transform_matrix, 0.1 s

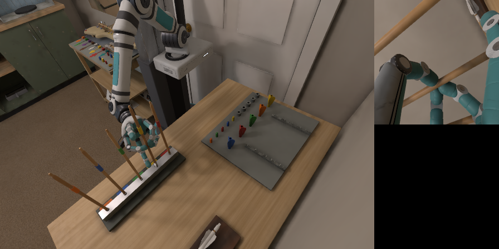R 466 -555 201, 97 -22 -2, 22 98 0, 4, tips 0 -10 131, 89 -29 145, 6 8 131, -6 8 132, -89 -29 145. Base. Camera 837 -693 718, -49 42 -76, 74 66 -11
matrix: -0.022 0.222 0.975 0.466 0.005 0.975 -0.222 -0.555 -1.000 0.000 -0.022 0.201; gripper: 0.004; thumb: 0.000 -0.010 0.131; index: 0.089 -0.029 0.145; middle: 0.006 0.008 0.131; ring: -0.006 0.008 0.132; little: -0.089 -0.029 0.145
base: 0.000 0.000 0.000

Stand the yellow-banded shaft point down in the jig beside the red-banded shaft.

matrix: -0.022 0.222 0.975 0.465 0.005 0.975 -0.222 -0.555 -1.000 0.000 -0.022 0.196; gripper: 0.000; thumb: 0.000 0.005 0.117; middle: 0.000 -0.004 0.120; ring: 0.002 -0.003 0.121
